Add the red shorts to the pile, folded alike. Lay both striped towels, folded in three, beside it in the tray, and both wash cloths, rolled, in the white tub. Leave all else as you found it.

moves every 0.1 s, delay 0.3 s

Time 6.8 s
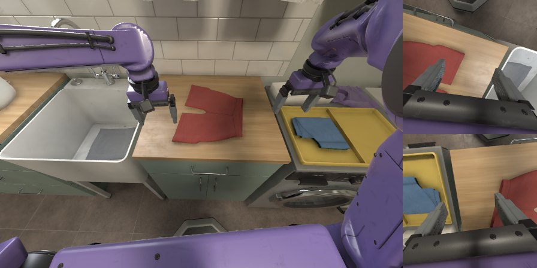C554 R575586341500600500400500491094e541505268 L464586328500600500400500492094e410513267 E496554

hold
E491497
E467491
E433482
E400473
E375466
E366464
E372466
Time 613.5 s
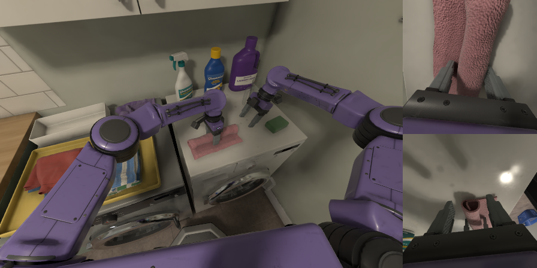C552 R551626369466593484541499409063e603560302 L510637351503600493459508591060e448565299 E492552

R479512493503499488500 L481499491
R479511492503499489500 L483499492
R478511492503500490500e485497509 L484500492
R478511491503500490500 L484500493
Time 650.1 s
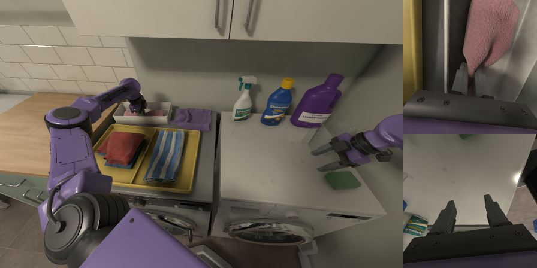C546 R608615327464592517490514401056e616553235 L411635417494598517504483598014e407567326 E532546

hold
hold
hold
L500500500499499501500
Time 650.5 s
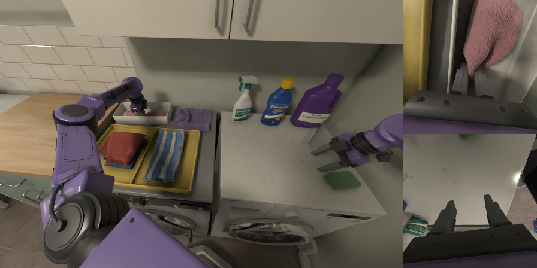C546 R608615327464592517490514401056e616553235 L412636416492599511502489599014e410567328 E532546

L500500500499499501511
L500500501498500501500
L500500502498500501509
L500499503497500501500
L500499503498500501508
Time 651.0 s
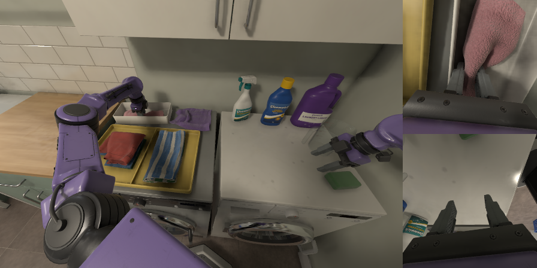C546 R608615327464592517490514401056e616553235 L412636416491599510501491600034e411567328 E532546

L500499505
L500499506499500501509
L500499506
L500499506500500500507
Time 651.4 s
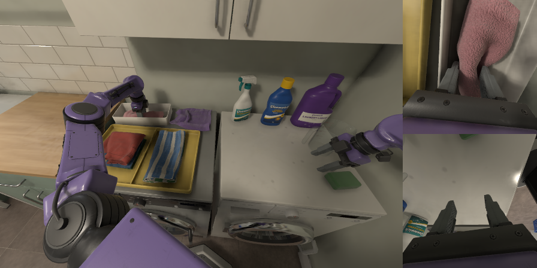C546 R608615327464592517490514401056e616553235 L411635417490599507501493600051e415567330 E532546

L500499506
L500498505
L500495503501500501500
L500491501
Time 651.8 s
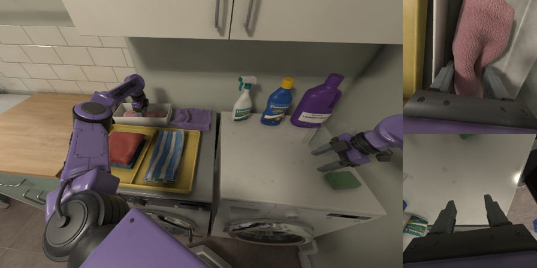C546 R608615327464592517490514401056e616553235 L412635420490599507502493600058e419568332 E532546

L500486501
L500482500501500501500
L500479500502500501500
L501477500503500501497
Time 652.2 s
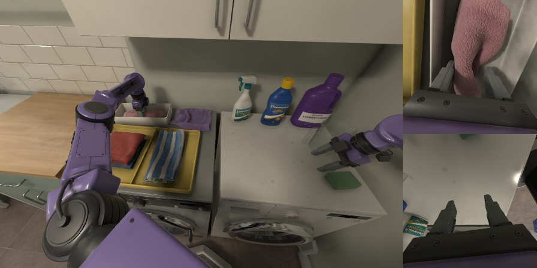C546 R608615327464592517490514401056e616553235 L412633420489599508501492600058e419567333 E532546

L502474500505500501500
L503471500506500501497e481491488
L504468499507500501500
L504466499507500501497
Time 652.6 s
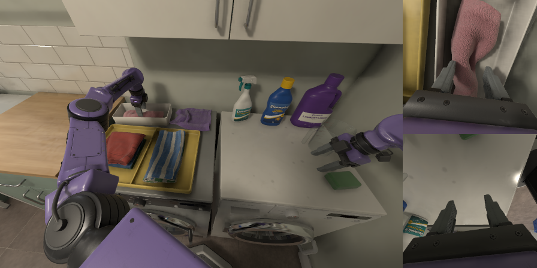C546 R608615327464592517490514401056e616553235 L412624420488599512502488599052e416564331 E532546

L505468499506500501500
L504473499505500501497
L503483499
L501491499501499500497
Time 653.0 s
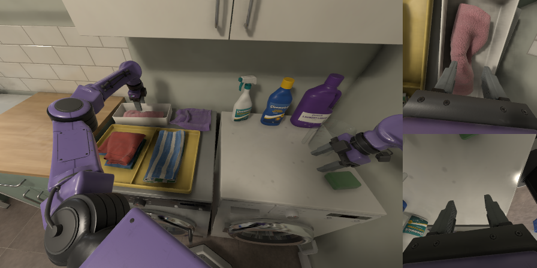C546 R608615327464592517490514401056e616553235 L413615420487597519502482598049e410561327 E532546

hold
L500500500500500500497
hold
hold
